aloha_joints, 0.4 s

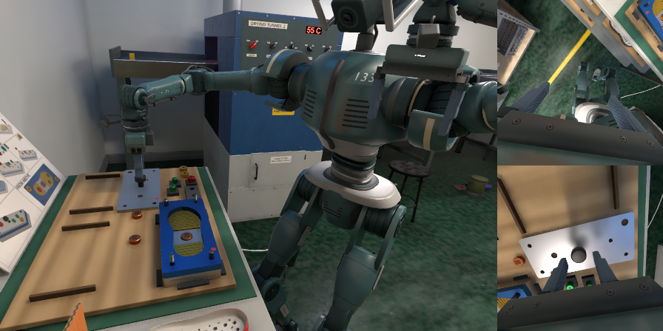R joints 70 70 -74 96 -97 88 -127, 447 -406 79, 0 0 -100, -47 -88 0, 47. L joints 122 56 -69 136 -42 106 -89, 215 193 334, 0 0 -100, 0 -100 0, 110. Torso joints 387. Base. Camera 772 347 444, -66 -63 -40, -71 70 6
[2.121, 0.984, -1.202, 2.381, -0.728, 1.854, -1.554, 1.00, 1.226, 1.228, -1.300, 1.680, -1.694, 1.529, -2.211, 0.43, 0.387, 0.000, 0.000, 0.000]

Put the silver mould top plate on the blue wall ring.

[2.121, 0.984, -1.202, 2.381, -0.728, 1.854, -1.554, 1.00, 1.180, 1.210, -1.316, 1.656, -1.712, 1.468, -2.216, 0.43, 0.387, 0.000, 0.000, 0.000]
